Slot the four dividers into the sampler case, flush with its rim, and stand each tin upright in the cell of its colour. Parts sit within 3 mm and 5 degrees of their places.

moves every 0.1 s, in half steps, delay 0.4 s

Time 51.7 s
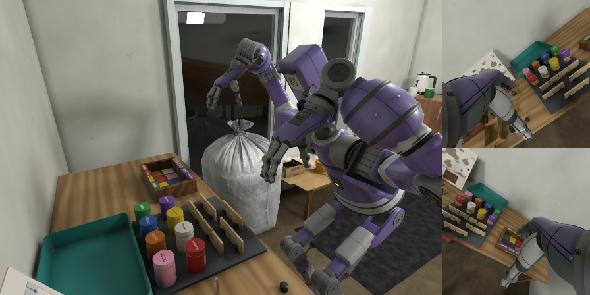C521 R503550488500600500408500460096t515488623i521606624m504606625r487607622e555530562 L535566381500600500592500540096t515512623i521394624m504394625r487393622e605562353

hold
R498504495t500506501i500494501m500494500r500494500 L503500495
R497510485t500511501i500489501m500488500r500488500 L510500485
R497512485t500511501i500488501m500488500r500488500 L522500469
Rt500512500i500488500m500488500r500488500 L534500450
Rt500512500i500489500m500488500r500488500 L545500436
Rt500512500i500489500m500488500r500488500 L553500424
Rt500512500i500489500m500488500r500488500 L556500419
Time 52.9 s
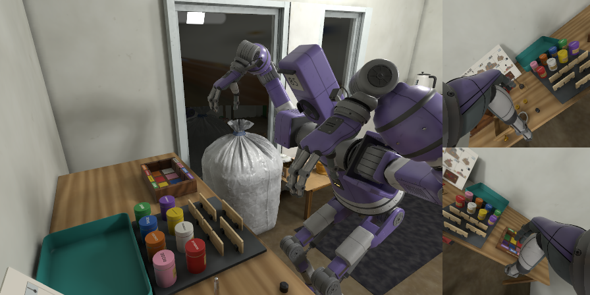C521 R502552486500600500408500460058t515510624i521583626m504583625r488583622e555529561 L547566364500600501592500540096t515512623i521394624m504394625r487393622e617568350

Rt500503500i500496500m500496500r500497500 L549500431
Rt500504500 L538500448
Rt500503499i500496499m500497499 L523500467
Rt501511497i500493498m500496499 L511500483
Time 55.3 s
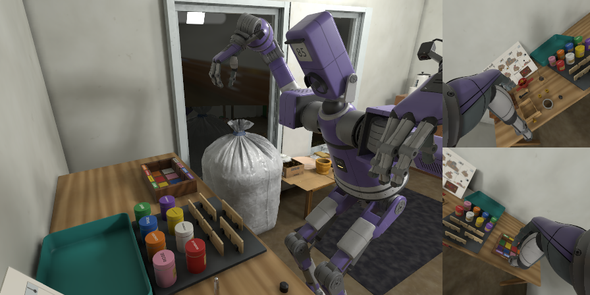C521 R502529486499600500408499460023t515528624i521566625m504566626r488567622e558506559 L567543336500600500592500539096t515512623i521394624m504394625r487393622e626559350

hold
R500500500 B506503499
B519509496
B533516494
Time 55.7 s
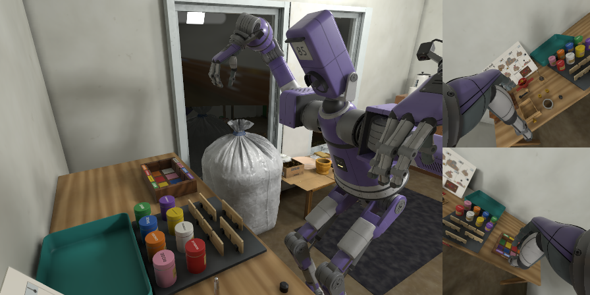C521 R502530486500600500408500460023t515528624i521566625m504566626r488567622e557505559 L566544336500600501592500540096t515512623i521394624m504394625r487393622e627558350

B544521492
L494504494 B547522492
B542520492
B532515494
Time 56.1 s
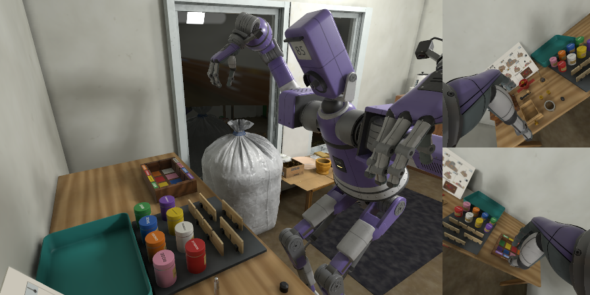C521 R498529482500600500408500461024t515527624i521566625m504566626r488567622e553505554 L560543331500600500592500539096t515512623i521394624m504394625r487393622e620558344

B516507497
hold
hold
hold
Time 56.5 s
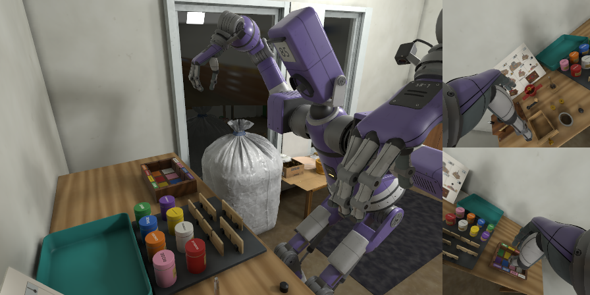C521 R484530469500600500407500463024t515527624i521566625m504566626r488567622e543505543 L544544318500600501593499537096t515512623i521394624m504394625r487393622e607558332

hold
hold
hold
hold
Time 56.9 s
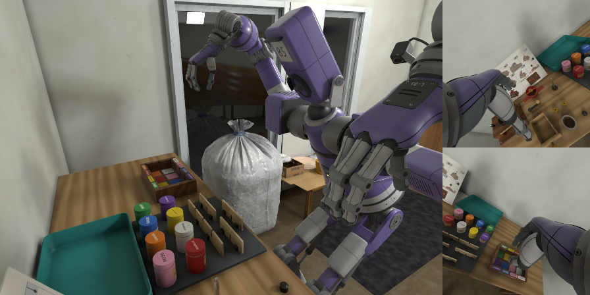C521 R483529469500600500407500463024t515527624i521566625m504566626r488567622e541505540 L542543317500600500593500536096t515512623i521394624m504394625r487393622e603558328

hold
hold
hold
R500500504498502499500
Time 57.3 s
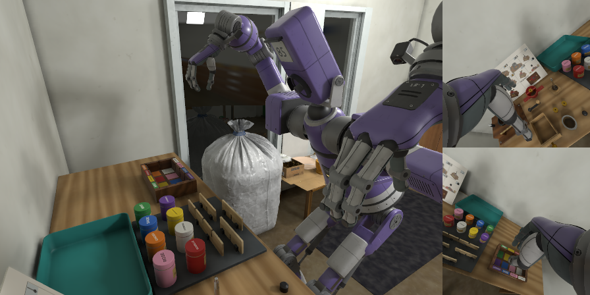C521 R483529468500600500407500463024t515527624i521566625m504566626r488567622e541505540 L542544317500600500593500536096t515512623i521394624m504394625r487393622e603558329

R497500514497504498500
R492502527494508499500
R488504539490512497500
R484508550487516495500
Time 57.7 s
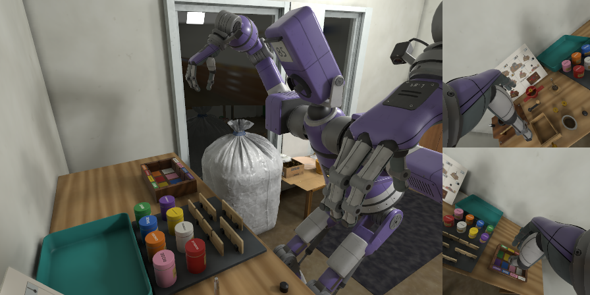C521 R483530468500600500407500464024t515527624i521566625m504566626r488567622e541505540 L542544317500600500593500536096t515512623i521394624m504394625r487393622e603558328

R482514561482520495500
R481522567481522494500e510544549
R482530570478524490500e508550548
R480538569476524486500e502562549
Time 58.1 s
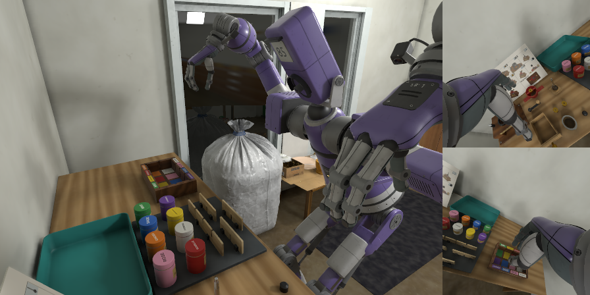C521 R481530475502600494405500470024t515527624i521566625m504566626r488567622e541508544 L542544317500600501593500536096t515512623i521394624m504394625r487393622e603558328

R478550568473524483500e497576551
R481562558471522482500e491584545
R483574543470520479500e487594541
R482584529470518476500e475604532
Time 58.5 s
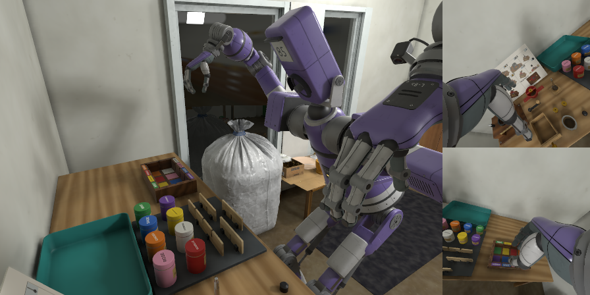C521 R476537491507596474401504489024t515527624i521566625m504566626r488567622e542522557 L542544317500600501593500536096t515512623i521394624m504394625r487393622e603558328

R482592508471514475500e468608521
R483594486475508475500
R484594464479502477500e450604491
R485596444485496478500e440604476
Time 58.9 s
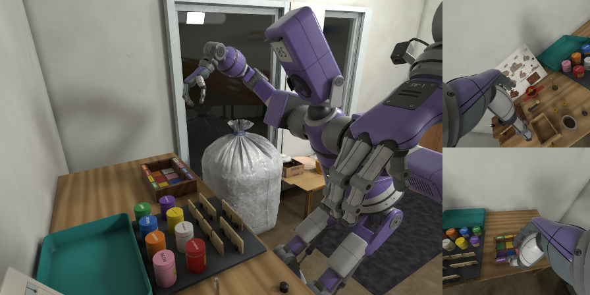C521 R473550499515587454401517501024t515527624i521566625m504566626r488567622e541537565 L542544317500600501593500536096t515512623i521394624m504394625r487393622e603558328

R485594428491490484500e434598459
R485584412499484490500e428586444
R487584395506478497500e422578430
R490568385511476504500e424560419
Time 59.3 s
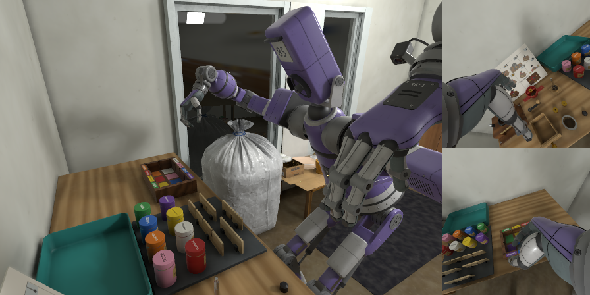C521 R470570494528573438407536500024t515527624i521566625m504566626r488567622e531561566 L542544317500600501593500536096t515512623i521394624m504394625r487393622e603558328

R498560375516472509500e423548405
R505546370519470515500e426532398
R513532373522472519500e435518395
R520520376521472523500e443506393
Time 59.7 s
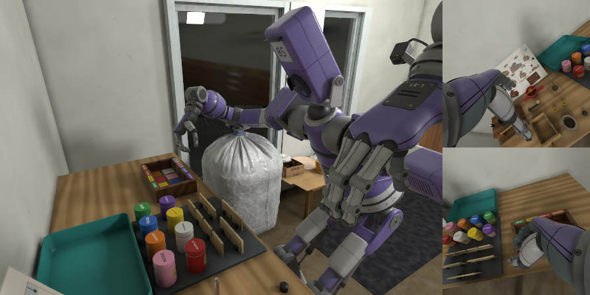C521 R467590470541572445410541487024t515527624i521566625m504566626r488567622e512584550 L542544317500600500593500536096t515512623i521394624m504394625r487393622e603558328

R526510379519472527500e451494395
R530502388518474529500e459484400
R533496399520476529500e468478405
R535494412518478530500e478474412
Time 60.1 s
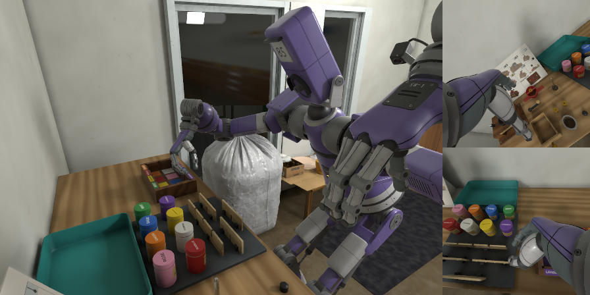C521 R469598447542583464410534474024t515527624i521566625m504566626r488567622e500588533 L542544317500600500593500536096t515512623i521394624m504394625r487393622e603558328

R535490421515478531500e485472421
R531488432514482528500e489472430
R527490444511486525500e493474439
R524492456509488521500
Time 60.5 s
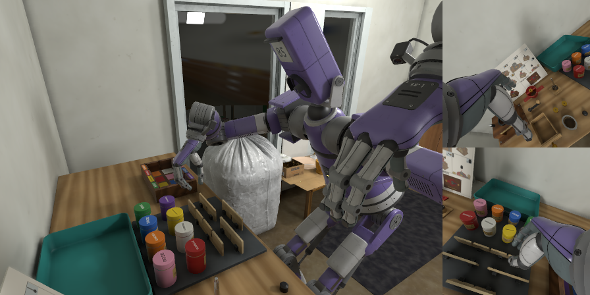C521 R476599424527595485410519460024t515527624i521566625m504566626r488567622e491585510 L542544317500600500593500536096t515512623i521394624m504394625r487393622e603558328

R518492467505490516500
R514492476502494513500
R509496487502496508500
R505498496
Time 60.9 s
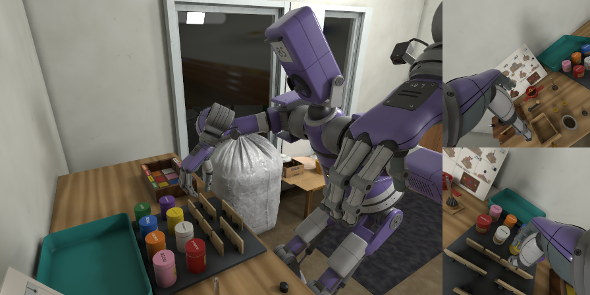C521 R481597410508600497414506450024t515527624i521566625m504566626r488567622e489579494 L542544317500600500593500536096t515512623i521394624m504394625r487393622e603558328

R501500498
hold
hold
R500508500
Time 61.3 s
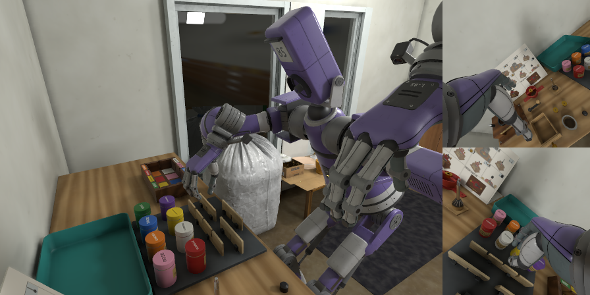C521 R484595406500600500416500446024t515527624i521566625m504566626r488567622e489577487 L542544317500600500593500536096t515512623i521394624m504394625r487393622e603558328

R500520500
R500540500
R498556499
R499570497e507534513
R499578497501500498500e507536516
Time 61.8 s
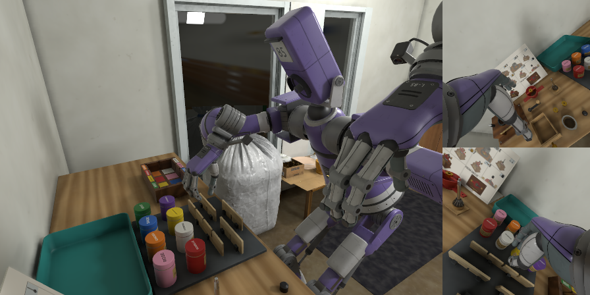C521 R484597406500600500416500446024t515527624i521566625m504566626r488567622e489577487 L542544317500600500593500536096t515512623i521394624m504394625r487393622e603558328

R500572500e508534514
R500558500t500502500i500497500m500496499r500497500
R500540500t500504500i500495500m500494499r500495500
R500526500t500504500i500495500m500494500r500495500
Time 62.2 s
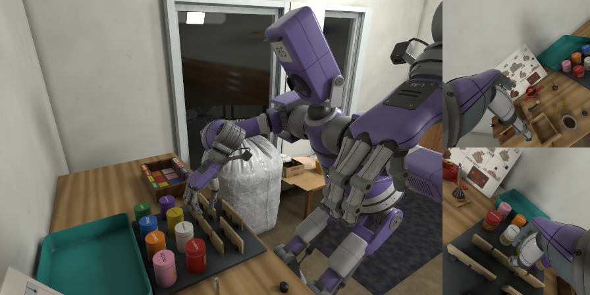C521 R484612405500600500416500446024t515527624i521566625m504566626r488567622e490585490 L542544317500600500593500536096t515512623i521394624m504394625r487393622e603558328

R500510500t500504500i500495500m500495500r500495500
R500504500t500504500i500495500m500495500r500495500
Rt500504500i500495500m500495500r500494500
Rt500504500i500494500m500495500r500494500
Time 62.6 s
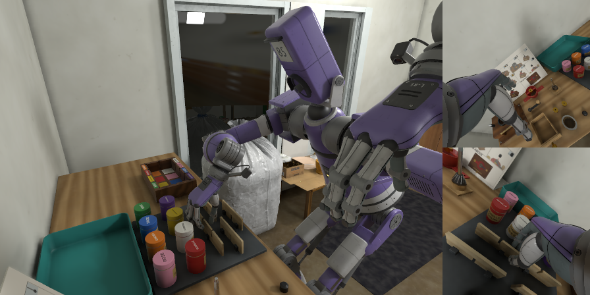C521 R484621405501600500416501446017t515530624i521563625m504562625r488564622e491589491 L542544317500600500593500536096t515512623i521394624m504394625r487393622e603558328

Rt500504500i500494500m500495500r500494500
Rt500504500i500494500m500495500r500495500
Rt500501500i500498499m500499500r500495500
Rt500505498i500496498m500499499r500495500
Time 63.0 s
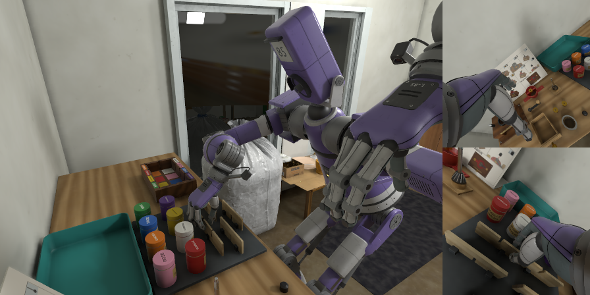C521 R484622405501600500416501446005t515535624i521556626m504555625r488556622e492590492 L542544317500600500593500536096t515512623i521394624m504394625r487393622e603558328

Rt501510496i499494497m500499498
Rt501513495i499496497m500498498
R502498501r500498499
R502488501t501512496i500495497
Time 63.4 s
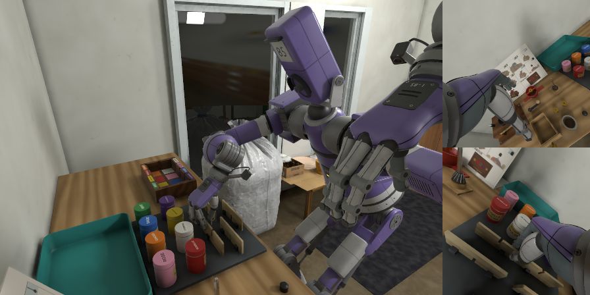C521 R484622405501600500416501446002t515535625i521553626m504552626r487551622e492590492 L542544317500600500593500536096t515512623i521394624m504394625r487393622e603558328

R500474500t501511497r501497498
R500452500t501510497
R498432503
R488424521
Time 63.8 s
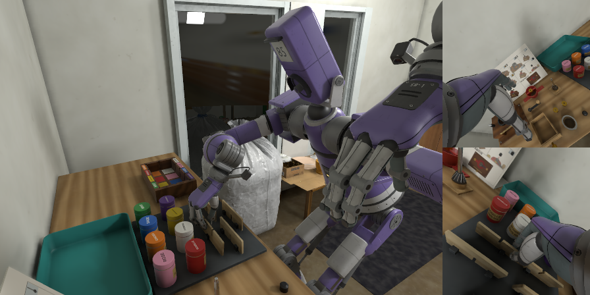C521 R484621405501600500416501446001t515537624i521553625m504552624r487550623e492590491 L542544317500600500593500536096t515512623i521394624m504394625r487393622e603558328

R476432544e489460537
R462456568501498503500e493472567
R454484584e502492588
R451496592502498501500e510500597
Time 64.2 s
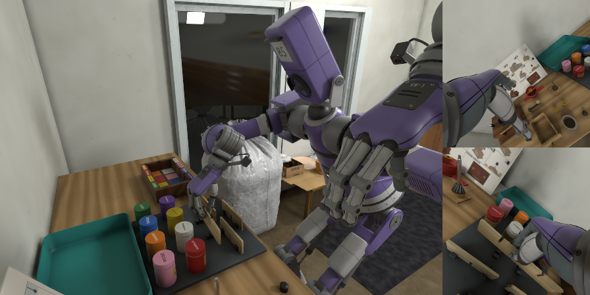C521 R483610406501600500416501446001t516537624i521554626m504552624r488549622e490586490 L542544317500600500593500536096t515512623i521394624m504394625r487393622e603558328

R451500592502496501500e517498597
R452500590
R452500590499498502500
R452500590501498503500
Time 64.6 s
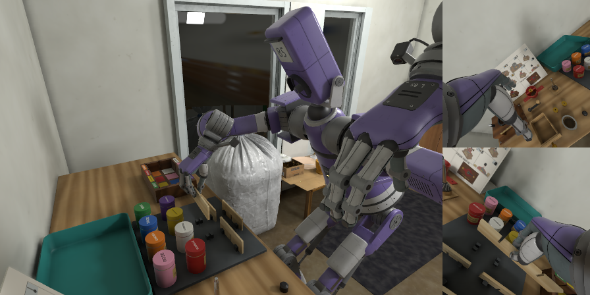C521 R475602421499600500416500445001t516537624i521554626m504552624r488549622e489580503 L542544317500600501593500536096t515512623i521394624m504394625r487393622e603558328

R450500591
R451500589500498500500
R452500590501498503500
R452500590501498503500e539482562
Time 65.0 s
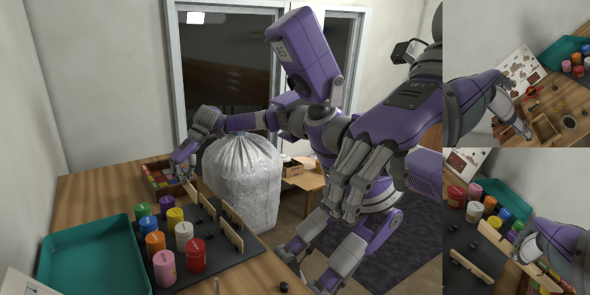C521 R464602441498600500418499443001t516537624i521554626m504552624r488549622e494580523 L542544317500600501593500536096t515512623i521394624m504394625r487393622e603558328

R452500590501498503500
R451500592
R453502586499498502500
R457508577
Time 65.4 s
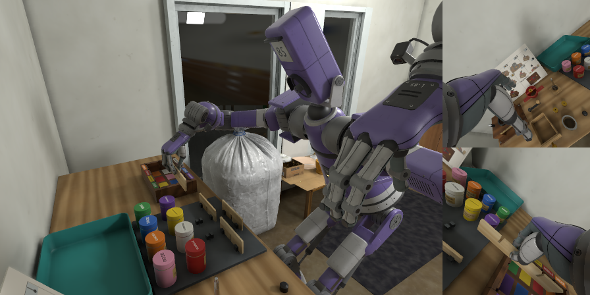C521 R453602461496600501419498442001t516537624i521554626m504552624r488549622e502579539 L542544317500600501593500536096t515512623i521394624m504394625r487393622e603558328

R467516564502498501500
R482524536502498501500
R493524512t499510497i499493497r500499499
R499514502
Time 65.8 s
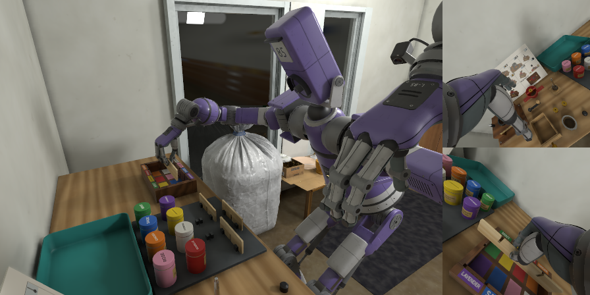C521 R443602480495600501420497441001t516537624i521554626m504552624r488549622e509575549 L542544317500600501593500536096t515512623i521394624m504394625r487393622e603558328

R501504498
hold
hold
R500502500501500498500
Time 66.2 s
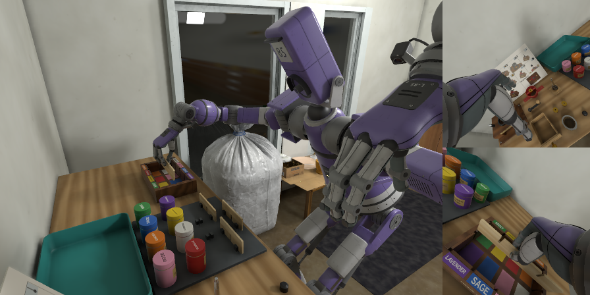C521 R439607487495600501420496440001t515537624i521554625m504552624r487549622e512575552 L542544317500600500593500536096t515512623i521394624m504394625r487393622e603558328

R501504498507500495500
R500506496514502492500
R500506496
R500506500
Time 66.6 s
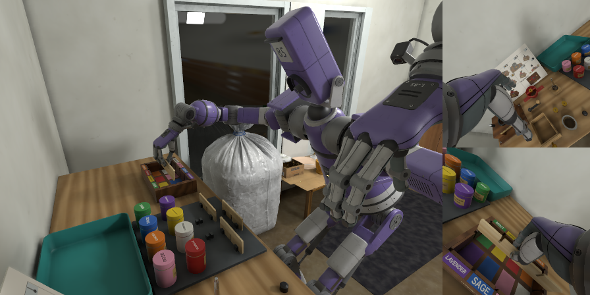C521 R439607487495600501420497440001t515537624i521554625m504552624r487549621e512576552 L542544317500600500593500536096t515512623i521394624m504394625r487393622e603558328

R502506501
R500506500
R499506497
R501506498
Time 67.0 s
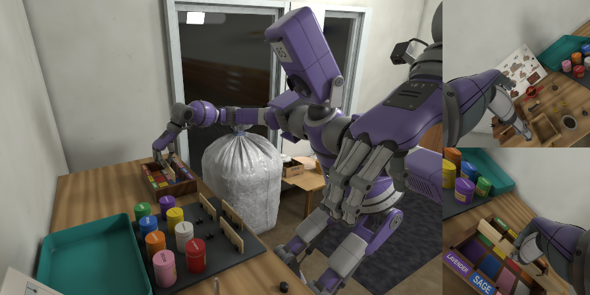C521 R439609486499600508420504441001t515537624i521554625m504552624r487549621e510576550 L542544317500600500593500536096t515512623i521394624m504394625r487393622e602558328

R501506498
R501504498
hold
hold
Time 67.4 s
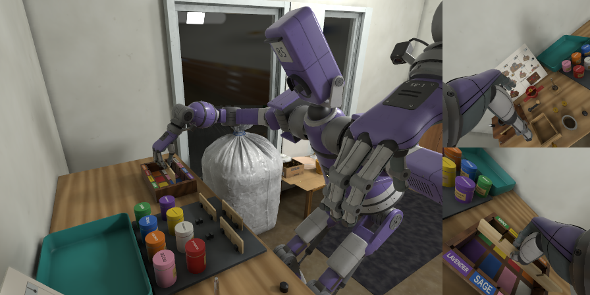C521 R439610486499600507420504441001t515537624i521554625m504552624r487549621e510577550 L542544317500600500593500536096t515512623i521394624m504394625r487393622e603558328

R500500500
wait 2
R500500500501500498500
hold
R500502500498500499500
R499504502497500498500
